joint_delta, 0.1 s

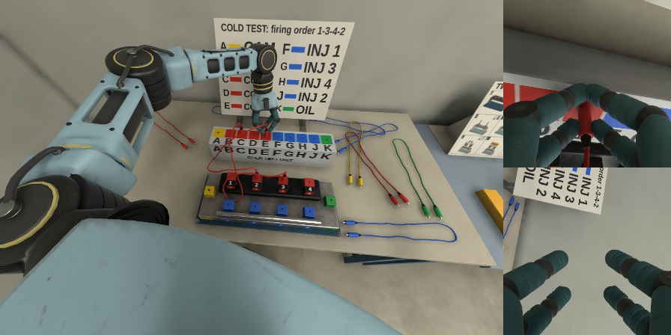R joints 72 97 -56 115 145 -35 -51, 511 -289 1238, 70 69 -21, 9 21 97, 30, tips 19 -23 131, 19 23 131, -19 23 131, -19 -23 131. L joints 93 33 -102 67 111 -83 156, 548 170 942, -16 -20 -97, 56 -82 7, 0, tips 19 4 129, 19 -5 130, -19 -13 131, -19 10 130. Torso joints 706. Base. Head 25 58. Camera 117 28 1391, 48 22 -85, 42 -91 0

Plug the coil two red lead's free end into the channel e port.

R500501499501502501498499t500500499i500500500m500500500r500500500 L502500501498502497500515t500516502i500486501m500493499r500509500 B500500500
